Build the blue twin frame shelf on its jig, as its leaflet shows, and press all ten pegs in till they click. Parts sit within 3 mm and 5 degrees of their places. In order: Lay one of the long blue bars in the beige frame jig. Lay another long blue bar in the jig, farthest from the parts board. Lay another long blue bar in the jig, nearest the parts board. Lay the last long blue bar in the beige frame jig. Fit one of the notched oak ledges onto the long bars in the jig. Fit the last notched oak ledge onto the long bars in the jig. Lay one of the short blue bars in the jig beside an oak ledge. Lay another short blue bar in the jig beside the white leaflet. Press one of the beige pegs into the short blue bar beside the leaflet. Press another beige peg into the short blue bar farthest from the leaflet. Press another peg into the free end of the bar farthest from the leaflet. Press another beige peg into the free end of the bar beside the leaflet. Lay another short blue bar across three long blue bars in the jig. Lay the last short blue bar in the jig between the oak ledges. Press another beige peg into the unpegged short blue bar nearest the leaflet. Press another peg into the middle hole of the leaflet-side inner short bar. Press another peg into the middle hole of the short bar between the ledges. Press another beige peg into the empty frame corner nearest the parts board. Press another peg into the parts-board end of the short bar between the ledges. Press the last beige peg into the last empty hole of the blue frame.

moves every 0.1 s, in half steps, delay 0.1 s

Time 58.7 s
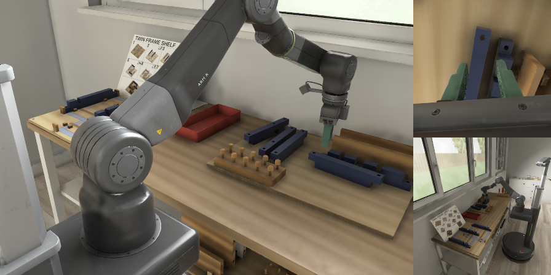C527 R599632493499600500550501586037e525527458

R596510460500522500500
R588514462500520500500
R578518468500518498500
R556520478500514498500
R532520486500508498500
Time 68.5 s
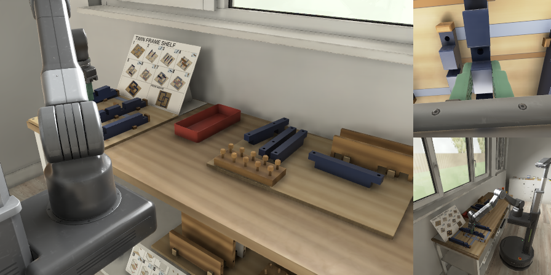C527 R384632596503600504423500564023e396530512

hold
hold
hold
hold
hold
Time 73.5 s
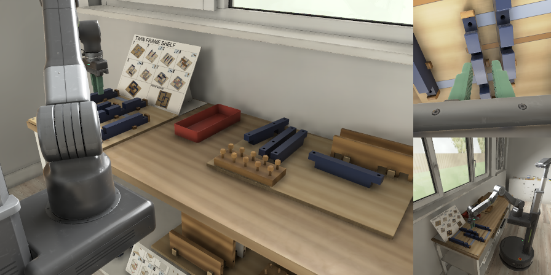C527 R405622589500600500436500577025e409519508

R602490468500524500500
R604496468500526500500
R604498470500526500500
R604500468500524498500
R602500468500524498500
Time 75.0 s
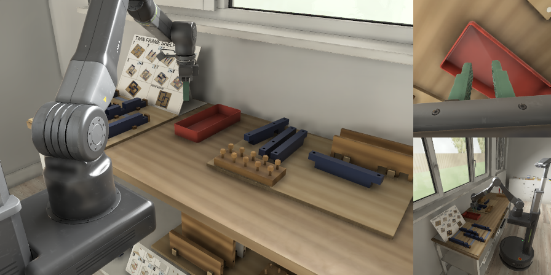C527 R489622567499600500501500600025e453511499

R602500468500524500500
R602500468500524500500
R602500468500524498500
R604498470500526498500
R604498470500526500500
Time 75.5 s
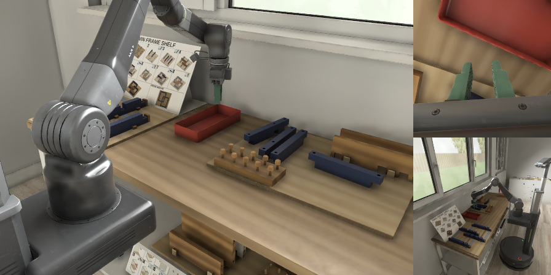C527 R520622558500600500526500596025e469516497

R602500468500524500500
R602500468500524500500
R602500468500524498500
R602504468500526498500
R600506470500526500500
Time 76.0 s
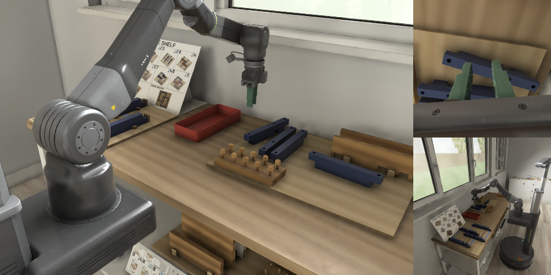C527 R546623551500600500546500589025e485525495

R594510472500522500500
R582514476500518498500
R558516482500514498500
R534518490500510500500
R514510496
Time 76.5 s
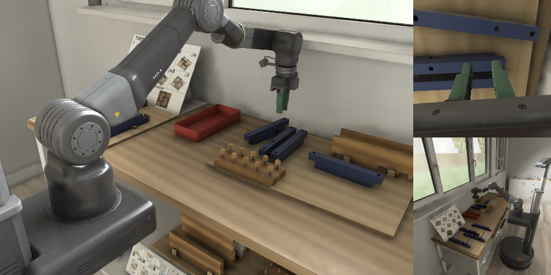C527 R568627545499600500561501579025e497538495

hold
hold
hold
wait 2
R496500500
R494500500
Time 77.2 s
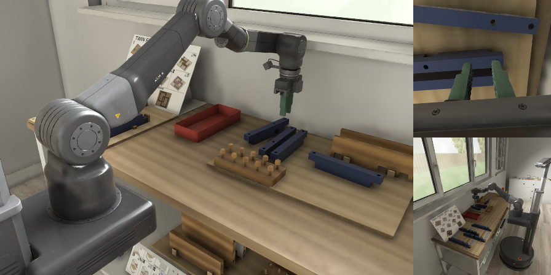C527 R569628545499600500562501578025e497539495

hold
hold
hold
B500497500
B500488500
R500498498 B499475500
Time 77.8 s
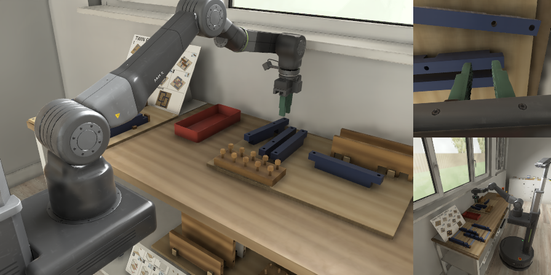C527 R569628545499600500562501578025e499538494

B499463499
B499453499
B499445499
B499440499
B499438498
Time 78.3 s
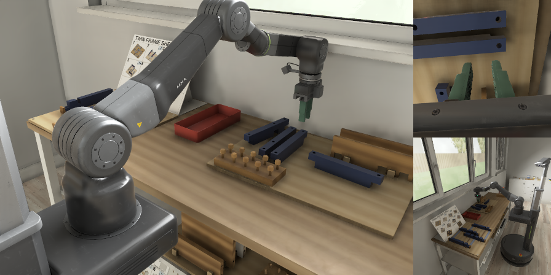C527 R588628528499600500563501578025e519538476

B499439499
B499443499
B499450499
B499459499
R496498502500500498500 B500470499
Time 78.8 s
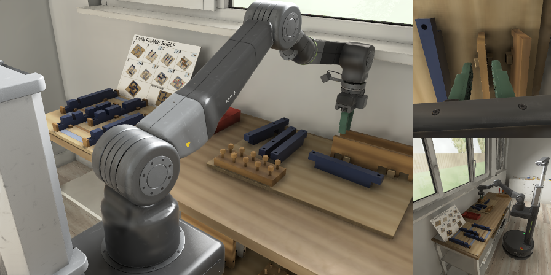C527 R612628507499600500563501578025e541538456

B500482499
hold
hold
hold
hold
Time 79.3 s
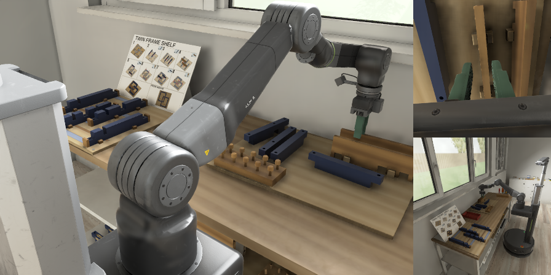C527 R617628503500600500563500578025e545538453

hold
hold
R498498498
hold
hold
R510506492
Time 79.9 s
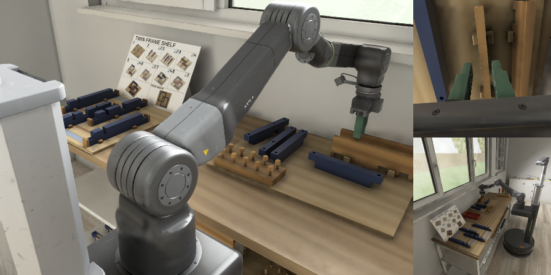C527 R617628502500600500563500578025e545538453

R522516484
R528528478500498500500
R530534476
R530538476
R526538478
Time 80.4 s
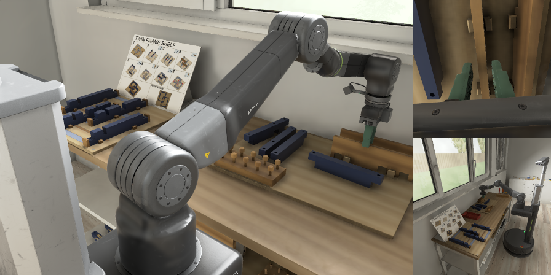C527 R625636497500600500562500578025e551545452

R514534486
R504524492
R500512496
hold
hold
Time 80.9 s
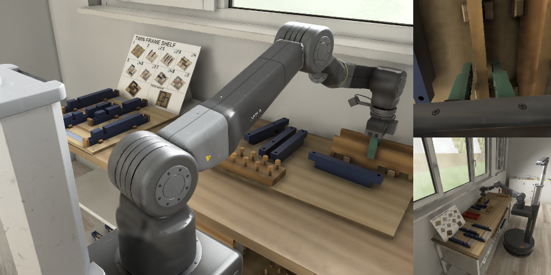C527 R627642495500600500562500578025e553549451

R498498500500500500474
hold
hold
hold
hold
hold
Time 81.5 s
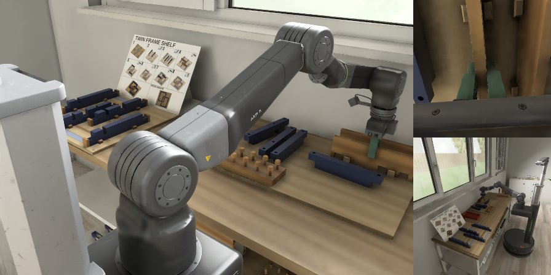C527 R627642495500600500562500578011e553549451

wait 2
R498476498
R498450498
R496424500
R490410502
R462416512
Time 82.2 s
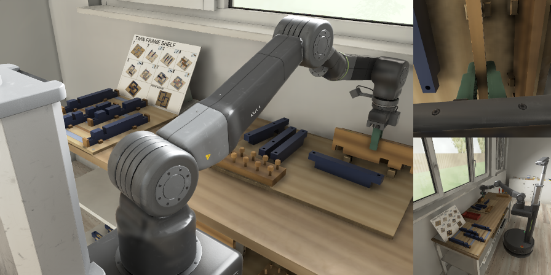C527 R627630495500600500562500578011e550542450

R432434522
R410456532
R400474534
R396486536
R394490536
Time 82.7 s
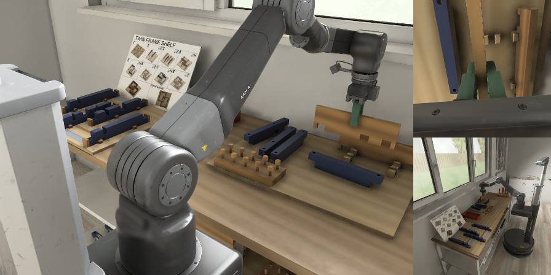C527 R603617503500600500562500578011e535524451

R394496536
R394500536500502500500
R394500534
R394500534
R396500536
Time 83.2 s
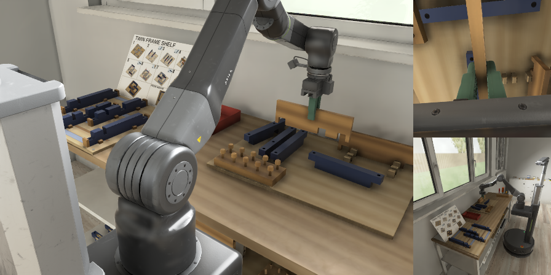C527 R574617513501600500563500578011e518514453

R396502536
R396500536
R396500534
R396500534
R396500534502502502500
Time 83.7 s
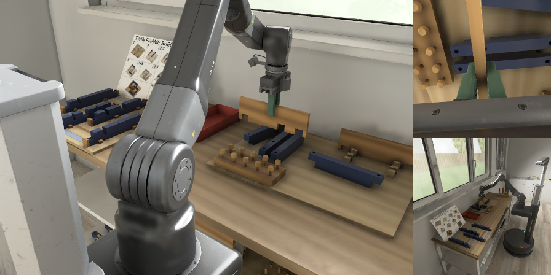C527 R545618523501600500563500578011e503510456

R396500536
R396502536
R396502534
R396500534
R396500534
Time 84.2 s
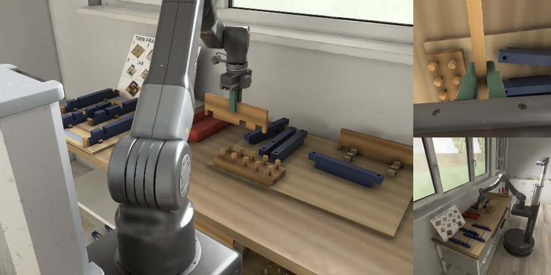C527 R516619533500600500564500577011e488510460

R396500534
R396500534
R396500536
R396500534500502500500
R398502534
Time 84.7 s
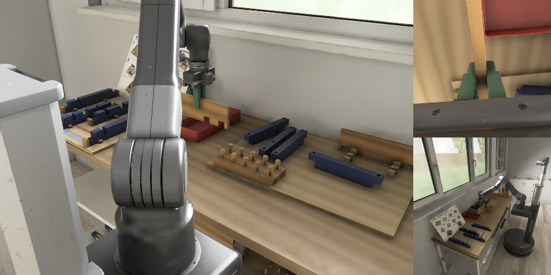C527 R490620542500600500564500577011e473514464

R398500534
R396502534
R396502534
R398506534
R402510534
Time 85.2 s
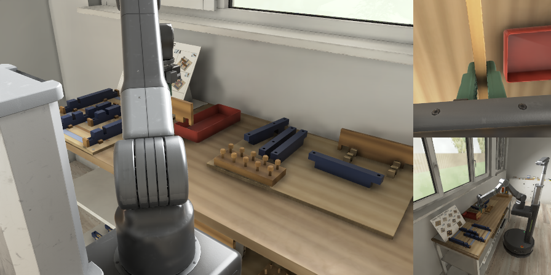C527 R461621552500600500565500576011e459522469

R408514530
R432518522
R458518512
R482510504
hold
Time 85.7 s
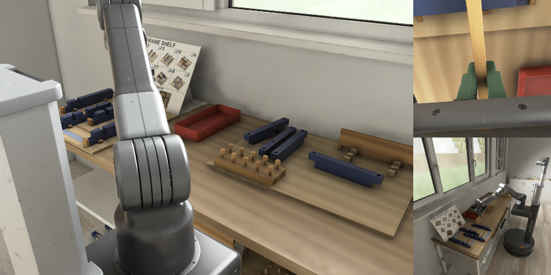C527 R442626559500600500565500576011e450531473

hold
hold
hold
R502498496
hold
R502496496
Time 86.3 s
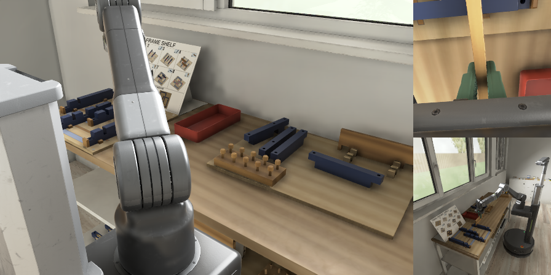C527 R442626559500600500565500576011e450531473

hold
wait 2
B500503500
B500511500
B500522500
B500533501
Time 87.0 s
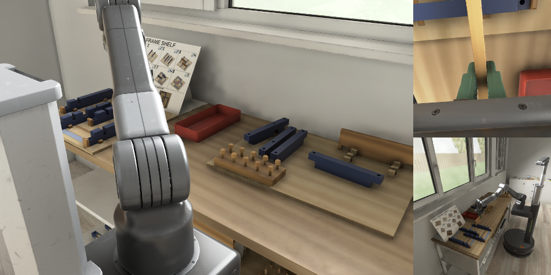C527 R440626560500600500565500576011e447531476

B500543501
B500552501
B499558500
B499561501
B500563501
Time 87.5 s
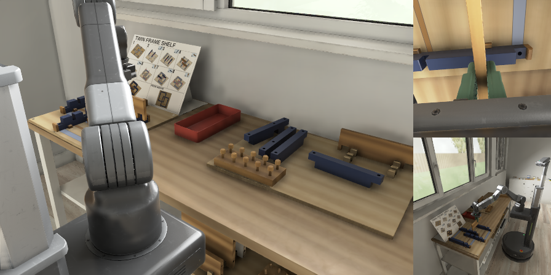C527 R419626578500600500564500577011e424531495

B500563501
B500560500
B500555501
B500549501
B499541501
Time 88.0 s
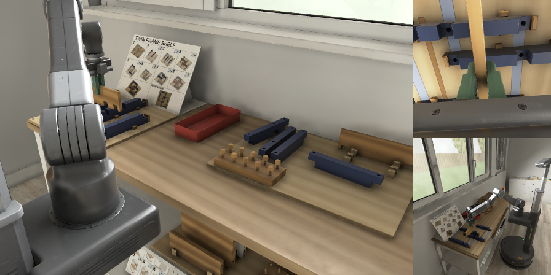C527 R391626601500600500564500577011e400531515

B499531500
B500519500
B500508500
hold
hold
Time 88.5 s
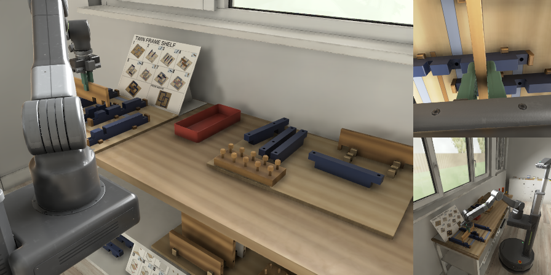C527 R384626606500600500564500577011e392530521

hold
hold
hold
hold
R496506500
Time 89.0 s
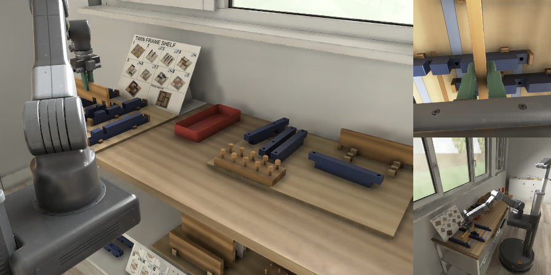C527 R383626606500600500564500577011e392531521

R494516502500502500500
R496520500
R500520498
R500522498
R500522498
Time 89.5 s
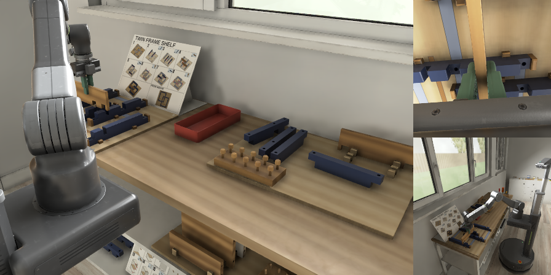C527 R383632607500600500565500576011e391534523

R500518498
R500512496
R500510496
R500510498
R500514498
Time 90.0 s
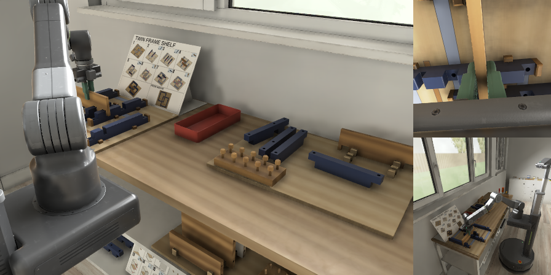C527 R383637607500600500565500576011e391537524

R500516498
R500516498
R500514498
R500510496
R500504496
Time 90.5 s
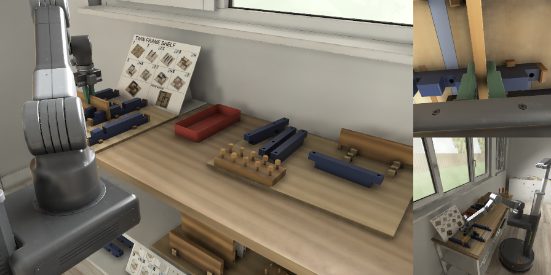C527 R383642607500600500565500576011e391539525

R500500498
hold
hold
R500498498
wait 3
R500498498500500500510
hold
hold
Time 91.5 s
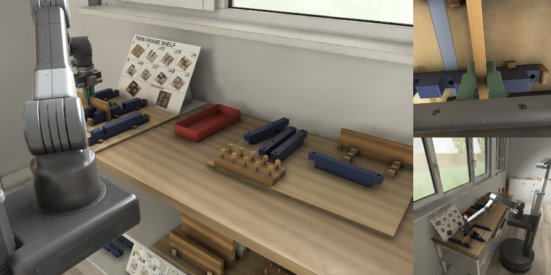C527 R383642607500600500565500576011e391539525

hold
hold
hold
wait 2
R500478496
R502454496
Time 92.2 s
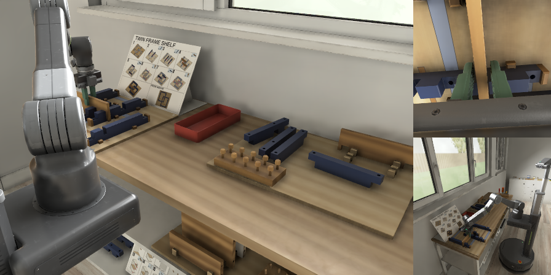C527 R383639607500600500565500576021e391538525

R510430494
R522422492502500500504
R554430486
R584450480
R602468476
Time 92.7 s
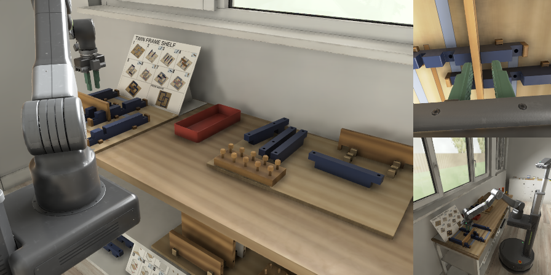C527 R394623604500600501565499576025e398526519

R606480474502500498500
R608490472
R608496472
R608498472500498498500
R608500474502498498500
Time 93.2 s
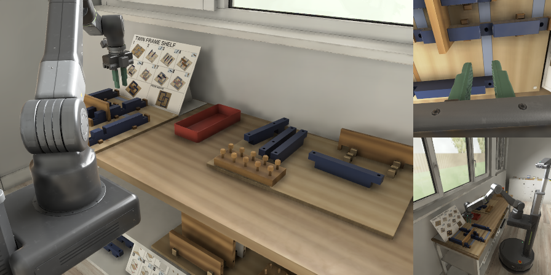C527 R427621597501600502564498577025e413518516

R608500472
R608502472502500498500
R608500472
R608500474
R608502474502500498500
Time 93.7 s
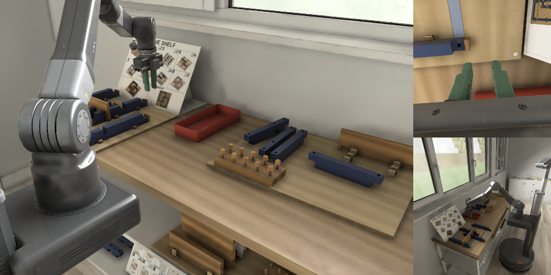C527 R454622592501600503564497577025e428516514

R608502472
R606500472
R608500472500498498500
R608502474502498498500
R608500474502500498500
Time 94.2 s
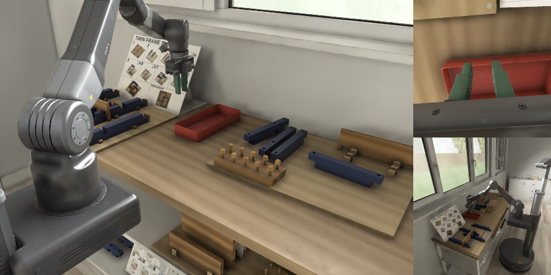C527 R484622585502600504563495577025e444517512

R608502472
R608502472502500498500
R608500474
R606500472502498498500
R606502472
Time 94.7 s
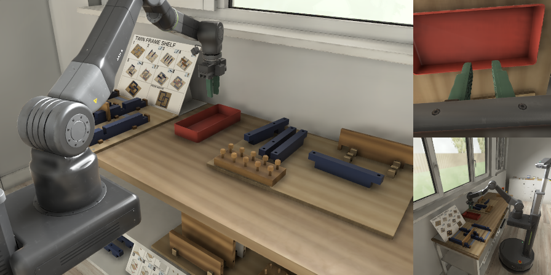C527 R514623578503600506563493578025e460523510

R608504474502500498500
R608504474
R606506474502500498500
R602512474
R594516476
